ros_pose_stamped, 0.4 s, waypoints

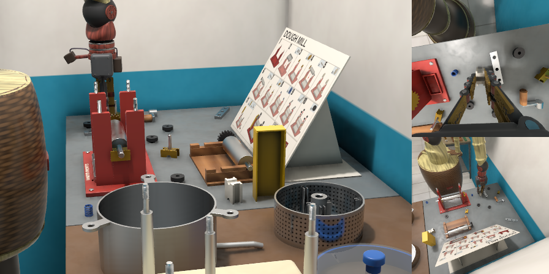R 369 241 49, 0 0 -100, 22 98 0, 20. Camera 126 -1412 523, 28 91 -30, 95 -30 -1
pose: {position: {x: 0.3689, y: 0.2408, z: 0.0485}, orientation: {x: 0.110, y: 0.994, z: 0.001, w: 0.001}}
gripper: {position: 0.0202}

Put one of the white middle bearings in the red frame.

pose: {position: {x: 0.3658, y: 0.1863, z: 0.1734}, orientation: {x: 0.083, y: 0.997, z: 0.005, w: -0.001}}
gripper: {position: 0.0110}
